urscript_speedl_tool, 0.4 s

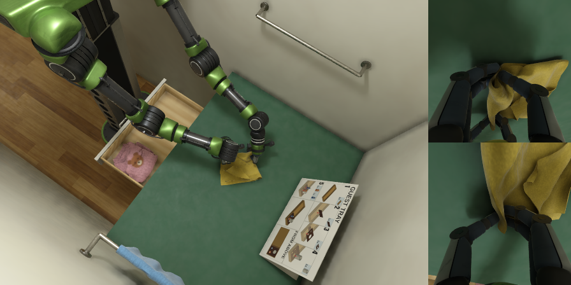R 170 1352 405, 8 99 -12, 12 -13 -98, 4, tips 0 -8 140, 12 13 144, -12 13 144. L 303 1352 415, 1 100 -9, 13 -9 -99, 0, tips 0 6 139, 12 -9 143, -12 -10 143. Base. Camera 2170, 8 94 33, 100 -9 0

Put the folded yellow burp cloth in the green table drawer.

speedl(in_tool([-0.001, -0.001, 0.001, -0.06, 0.00, 0.00]), a=5) # right
rq_move(255) # right
set_thumb([0.000, 0.010, -0.005]) # right
set_index([0.000, -0.011, -0.001]) # right
set_middle([0.000, -0.010, -0.001]) # right
speedl(in_tool([0.000, -0.005, 0.000, -0.01, -0.01, 0.00]), a=5) # left
rq_move(255) # left
set_thumb([0.000, -0.007, -0.001]) # left
set_index([0.000, 0.006, 0.001]) # left
set_middle([0.000, 0.007, -0.001]) # left
set_base([0.000, 0.000, 0.000])
